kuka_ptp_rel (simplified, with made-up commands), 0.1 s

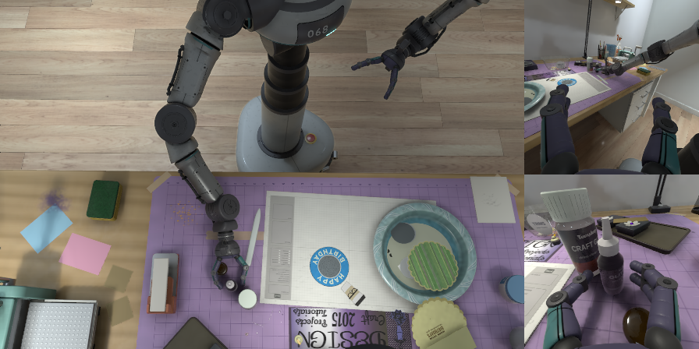R joints 43 51 106 62 -41 33 38, 480 -398 29, 91 -32 -26, -33 -95 0, 38, tips 0 -25 96, 8 24 97, -8 24 97. L joints 123 35 -4 139 -97 68 73, 232 85 180, 31 -95 -7, -95 -31 3, 83, tips 0 50 96, 8 -49 97, -8 -49 97. Torso joints 287. Camera 580 -367 979, -30 15 -94, 45 90 0

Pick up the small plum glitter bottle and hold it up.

R: PTP_REL {A1 0.02, A2 -0.07, A3 0.01, A4 -0.13, A5 -0.05, A6 -0.05, A7 0.04}
R: GRIP(38.7)
R: SET_index({index_x 0.0, index_y -1.2, index_z -0.3})
R: SET_middle({middle_x 0.0, middle_y -1.2, middle_z -0.3})
